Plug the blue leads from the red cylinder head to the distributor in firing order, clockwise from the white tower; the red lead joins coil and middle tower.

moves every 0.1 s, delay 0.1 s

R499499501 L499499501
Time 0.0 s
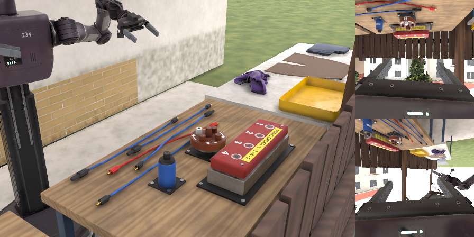C524 R373571544588529537458512590110e260604524 L469576630567541437571493570110e400592728

R499497501 L499497501
R499492500e500492500 L499491500e501492500
R499485500e499484501 L499484500e500483500
R498478501e500479500 L498478501e500478500
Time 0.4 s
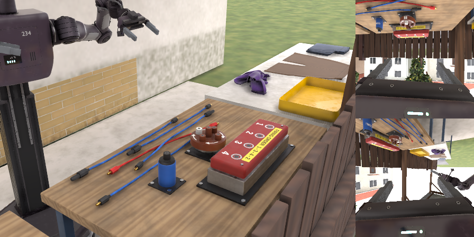C524 R374568544588529537458512590110e260602524 L470574630566541437571493570110e401591728

R498473501e502476498 L498474501e504476499
R499473501e502475497 L499472501e505475499
R499477500e501478499 L499476501e502477500
R499479500e501480500 L499480500e501479500
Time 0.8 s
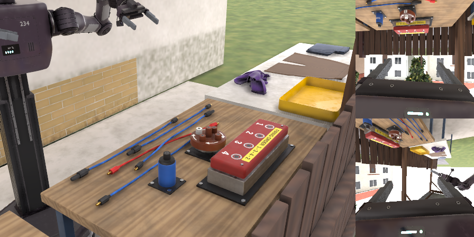C524 R374557544588529537458512590110e261592523 L469562630567541437571493570110e402580728

R499479501e500480500 L499480500e500479500
R498481501e499481501 L499480501e500480500
R498481501e500481501 L498480501e500480500
R499481501e499481501 L498481501e498480500
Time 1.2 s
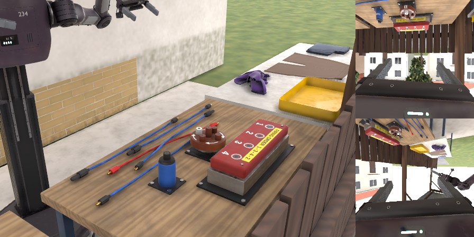C524 R373548544588529537459512590110e261583523 L469554630566541437571493570110e401571728

R499486501e498484502 L499486501e496483501
Re498492502 L499493501e497491501
hold
hold
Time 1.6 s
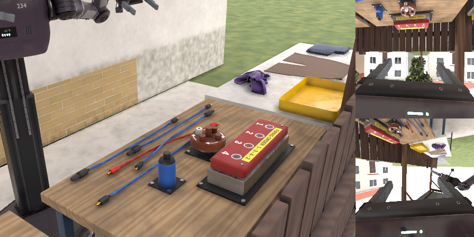C524 R373544544588529537458512590110e260576524 L469549630567541437571493570110e400565728

R499498500
hold
hold
B504502502
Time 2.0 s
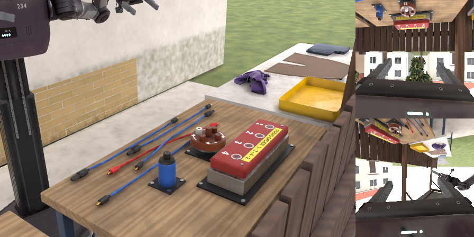C524 R374543544588529537458512590110e260576524 L469549630566541437571493570110e400565728

B510507505
B519513509
B526519513
B534524516
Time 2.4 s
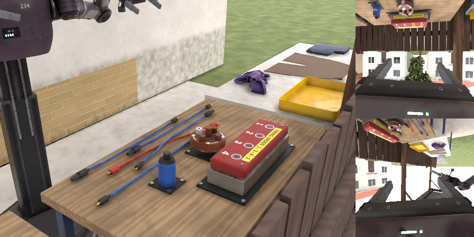C524 R380543543588529539457512589110e266576522 L474548631568540439569493572110e404565728

B539529519
B544532521
B548535523
B551537525
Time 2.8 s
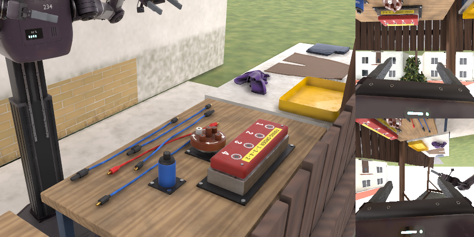C524 R409543541585529544451512587110e293576514 L498549635571541443565493576110e419565727

B552538526
B553538527
B553538526
B551537525
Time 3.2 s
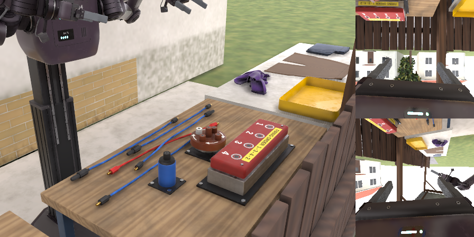C524 R445543541581529551444511582110e331576505 L526549642576541449558493581110e439565728

B548535524
B544532522
B540529519
B534524516
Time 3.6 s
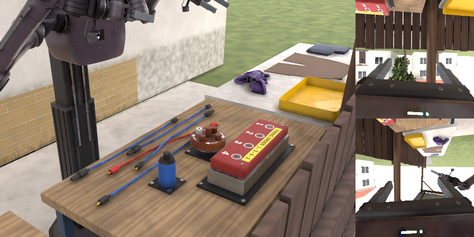C524 R477543544577529556439511578110e367576499 L550549651579541454552493585110e457565729

B527519513
B519514510
B511508506
hold
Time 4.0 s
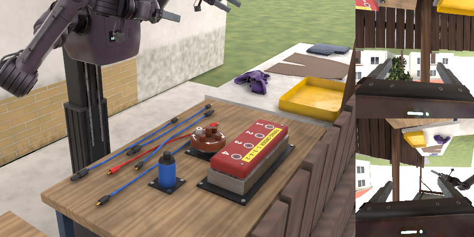C524 R494544547575529559436511576110e387576498 L563549656581541457549493587110e468565731

hold
hold
hold
hold
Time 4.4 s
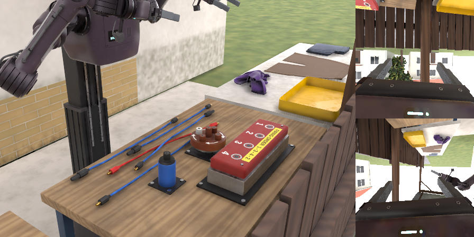C524 R492543547575529559436512576110e389576497 L561549656581540458549493587110e469565731

hold
hold
hold
hold
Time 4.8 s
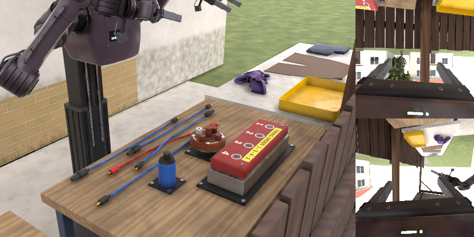C524 R494543547575529559436512576110e389576497 L563549656581541458549493587110e469565731

hold
R499502498500502502460 L500502499500500501460
R500505495500504504460 L503506497499499503460
R501509492501506507460 L505510495498499506460
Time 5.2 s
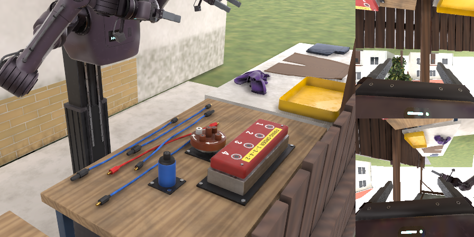C524 R493544546576531558437510577110e389576497 L563550655580542458549494587110e469564731

R501514489501509510460 L506514494497499508500
R501516486501511512460 L507518493497498510460
R500518486502512513460e494485496 L508519492497497511460
R501519486503514513500e491481496 L508520490496497511465
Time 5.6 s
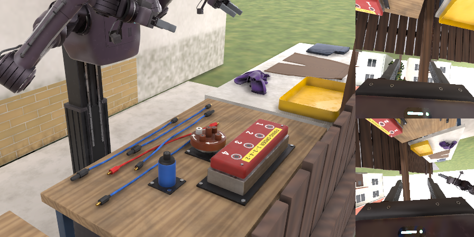C524 R494550541577542548448499585054e388572496 L566557652575550458547504588064e474560732

R501520487503514512500e495485497 L507520490496497511500
R501520488503514511500e497487498 L506520491497496510500
R501520489503514511500e500487497 L506521490497496510500
R501521490503514511500e502486496 L505522489497495510500
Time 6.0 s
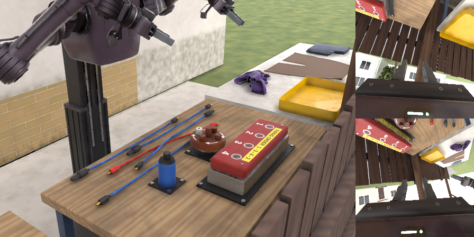C524 R496560535577554533469487594036e385566495 L570566648569560459540516590036e482556731

R501522490503515511500e503487496 L504522489497494510500
R500522490504515510500e503487498 L502523489497494509500
R499522491504515509500e504488498 L500524489497493509500e516493495
R498523492504516509500e507490497 L498524489497492508500e518496492
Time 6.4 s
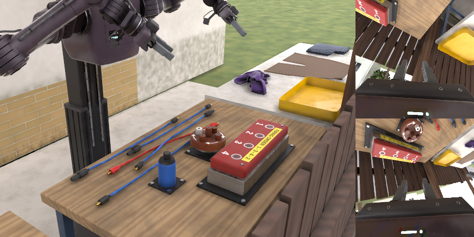C524 R497570531573565520493478597036e385560493 L572577643562568461529526592036e490552729

R498523492504516509500e513494497 L497524488498491508500
R499523493504516509500e512494496 L496523488498491507500
R498523493504516508500e511493497 L495524489498491507500
R496523494503516507500e511492498 L493524489498491507500
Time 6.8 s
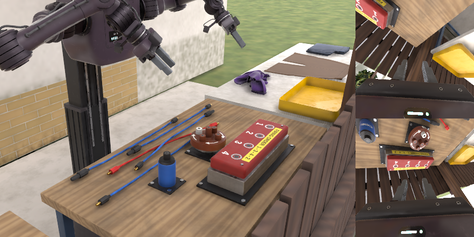C524 R497581527567574506521473594036e389556492 L571588638559574467512532594036e498551726

R495524496503516507500e513492498 L491524489498490507500
R495524496503517507500e516489498 L490524490499490506500
R494524496502517507500e518489498 L489524491500490506500
R493525496502518506500e517490498 L489524491500490506500
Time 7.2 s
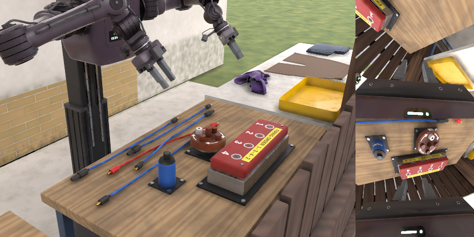C524 R495591525558581494547473584036e394552491 L568599633556579474495535594036e506549722

R493525496502518505500e517489499 L488524491500490506500
R492524497502517505500e518489500 L486524492500490506500
R490525498501518505500e521489501 L485523494501490506500
R489525498501518505500e525488502 L485523495502490505500
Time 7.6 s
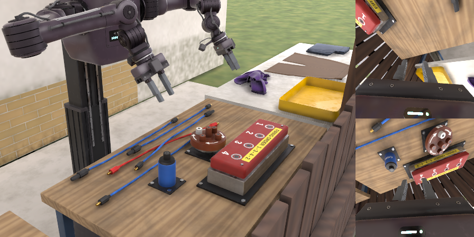C524 R492603523548586482570476567036e401547491 L563611629551584482477533591036e515548715

R489525498501518505500e526486503 L485524496503490505500
R488525498500518505500e527486504 L484525497503489505500
R488525499500518505500e530485506 L483523497503489504500
R487526499499518505500e531486507 L482525499504490505500e521495470
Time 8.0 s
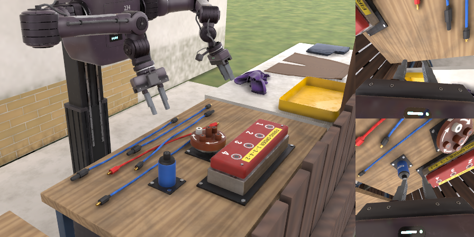C524 R488615522534589470587481545036e412541492 L557622627547588494460527587036e525549705

R486526500499518505500e533486510 L483524500505490504500e521488466
R486526500498518505500e533488511 L484523501506490503500e521487463
R486526500498518505500e536490515 L483523501506490503500e519489460
R485526500498518504500e536492517 L483522502507490502500e515490456
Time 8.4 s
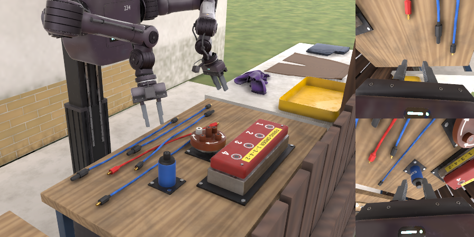C524 R483626522518590461597489520036e426535496 L550633627541591508446518582036e534546691

R485526500497518504500e535493519 L484521503507491501500e514492455
R484526501496518504500e536496522 L483520504507491501500e511495454
R485525502496518504500e535499524 L483519504508491500500e508498453
R485525502496517504500e533502525 L484518504508491499500e505501452
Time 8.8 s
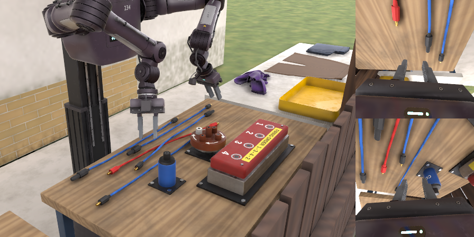C524 R476638522500589454600496492036e442532505 L543643629538590523434508575036e540542672

R485524501495517504500e531506525 L485517504508491498500e502503453
R485522501495516503500e524514519 L486516504507492498500e499504457
R486520502495514503500e517520513 L487514504507493498500e498506463
R490514502497510502500e512515510 L490509503505495499500e496505472
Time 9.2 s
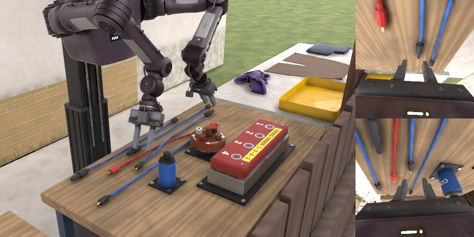C524 R470649522483584449595499468036e455535515 L537650630536585538425502566036e541543651

R494508501498506501500e508507508 L493505502503497499500e497501482
R496503501499503501500e504502504
L498500501
hold
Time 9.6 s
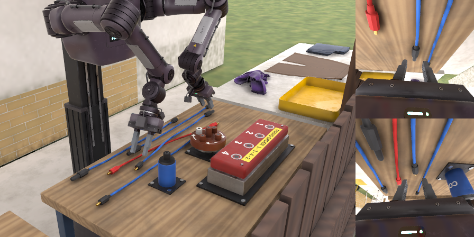C524 R468652522477583449592500460036e459539519 L535653631536583543423500563036e540544643

hold
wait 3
R498499500 L498498500
hold
hold
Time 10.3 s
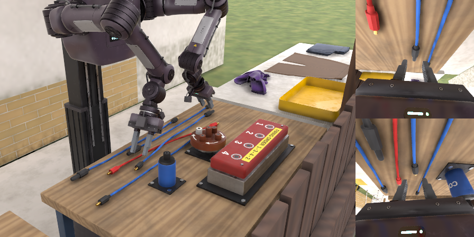C524 R468652522477583449592501460036e459539519 L535652631535583543423500563036e540544643

hold
R500505499496501501500 L500505501504500497500e496504482
R500512498492501503500e520515524 L501512503507500494500e489508462
R499518497488501506500e527523537 L502518503511500492500e485517451
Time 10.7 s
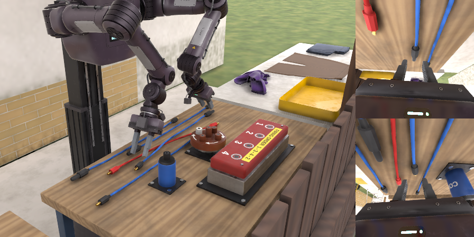C524 R468654522475580445591500459036e460540520 L535654631538580546423500563036e539545640

R500521497486501506500e526532540 L502521503512500491500e478526451
R499519499489501504500 L500519502509500492500e480524462
R498513500494500502500 L499513501505501495500e485517476
R498507501 L498506501
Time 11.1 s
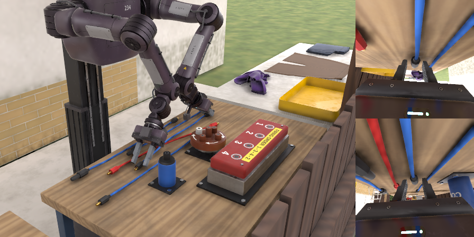C524 R469663521469568433591500458036e470552535 L536663632547567558423499563036e531553620

hold
L499500500
R499499500500500500464 L499500500500500500464
hold
R499500500
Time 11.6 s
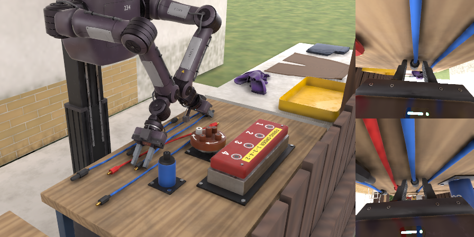C524 R468664521469567432591500458036e470555537 L536664633548566558423500564036e529555618

hold
hold
hold
L499501501
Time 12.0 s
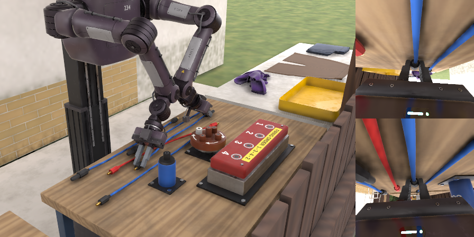C524 R468664521469567432591500458017e470555537 L536664632548566558423500564020e529555618

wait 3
R500498500501501498500 L499498501498499501500
R500495501503502496500 L498495500495498502500
R500489503507503493500 L497490498491497504500
R501485504510505491500 L497485497488496505500
